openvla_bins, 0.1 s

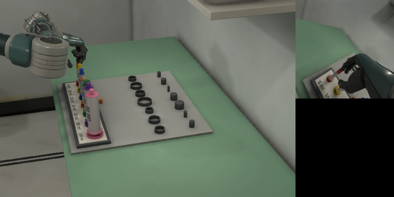R -260 -130 1751, 14 82 55, 73 -46 51, 24, tips 15 27 124, 23 67 125, 7 66 125, -10 40 66, -21 39 59. Camera 805, -2 -89 -46

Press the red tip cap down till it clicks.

128 123 125 126 118 124 62 128 128 128 128 128 128 128 128 128 128 128 128 128 128 128
